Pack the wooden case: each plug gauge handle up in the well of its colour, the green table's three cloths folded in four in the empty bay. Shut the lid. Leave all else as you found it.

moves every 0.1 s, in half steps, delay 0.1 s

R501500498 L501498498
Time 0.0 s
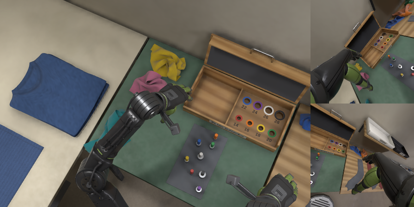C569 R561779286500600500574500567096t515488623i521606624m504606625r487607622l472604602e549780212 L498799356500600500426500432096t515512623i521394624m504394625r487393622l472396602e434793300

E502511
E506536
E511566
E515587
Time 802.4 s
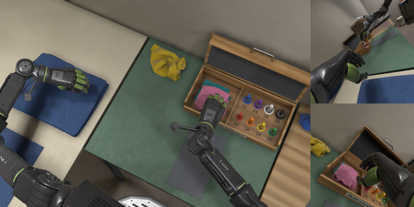C569 R532847374518588544533452581031t515524624i521570625m504570625r487570622l473573610e559822271 L408844391546588494412547510027t515474624i521432625m504432625r488432622l472431609e340805329

R527488465501494502500
R526488463498494501500
R526488463498496501500
R527486465500496500500
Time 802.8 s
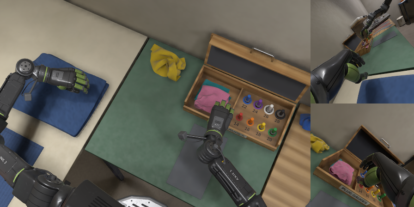C569 R537845367516588544530453583031t515524624i521570625m504570625r487570622l473573610e566819262 L408844391546588494412547510027t515474624i521432625m504432625r488432622l472431609e340805329

R527488465500494500500
R527488465500494500500
R523490467
R521490471501496502500
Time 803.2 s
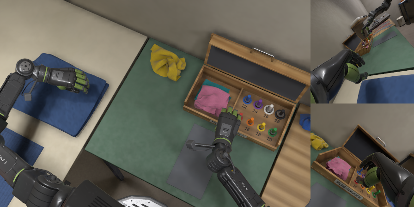C569 R543843360514588545527453584031t515524624i521570625m504570625r487570622l473573610e570816253 L408844391546588494412547510027t515474624i521432625m504432625r488432622l472431609e340805329

R516492477
R511494485500498500500e509484484
R506496491
hold
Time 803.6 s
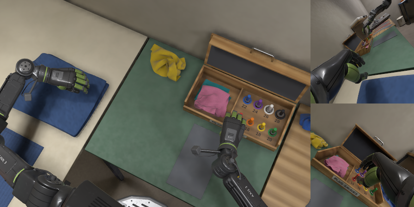C569 R546841356513588545525453584031t515524624i521570625m504570625r487570622l473573610e573813247 L408844391546588494412547510027t515474624i521432625m504432625r488432622l472431609e340805329

hold
hold
R501498497 L509496499500496500500t500501500i500499500m500499500r500499500l500498500
L518496502500490500500
L526494506501484502500
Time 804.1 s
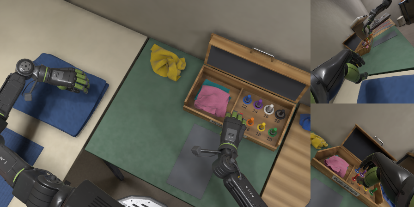C569 R546841356513588545525453584031t515524624i521570625m504570625r487570622l473573610e573812246 L409844391547588495412547509027t515474624i521432625m504432625r488432622l472430609e340805329

L536494510501478502500
L544494511499474503500
L548494513499470503500
L551494514501468502500
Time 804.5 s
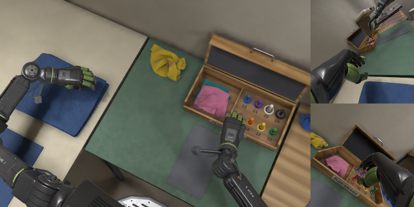C569 R546841356513588545525453584031t515524624i521570625m504570625r487570622l473573610e573812246 L416843394545589501411545495028t515475624i521431625m504432625r488431622l472429609e339804328

L551494514501468502500
L551494514501468504500
L551494514501468504500
L551494514501468502500
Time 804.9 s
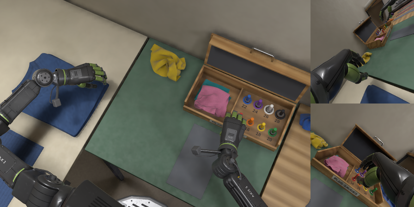C569 R546841356513588545526453584031t515524624i521570625m504570625r487570622l473573610e573812246 L427843397542590511414543474028t515475624i521431625m504432625r488431622l472429609e339803329

L551494514501468502500
L549496515499468503500
L548498513499470503500
L548502511498470501500
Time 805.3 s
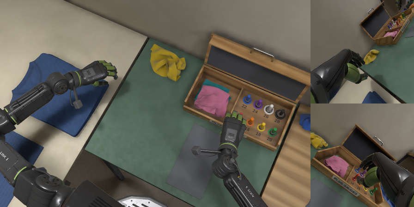C569 R546841356513588545526453584031t515524624i521570625m504570625r487570622l473573610e573812246 L437842401536591520421541454028t515475624i521431625m504432625r488431622l472429609e342803333

L548506511498468501500
L548506511498466504500
L547508509498466504500
L546508510498468504500e563552525
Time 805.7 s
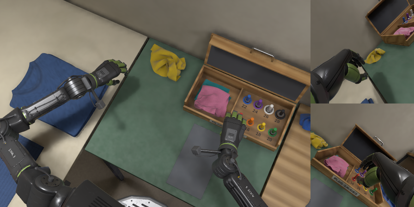C569 R546841356513588545525453584031t515524624i521570625m504570625r487570622l473573610e573812246 L447843404530592525431540439028t515475624i521431625m504432625r488431622l472429609e351812338

L546512510496468505500e569546526
L546510510497468502500
L547510509497468502500
L547510509495470503500
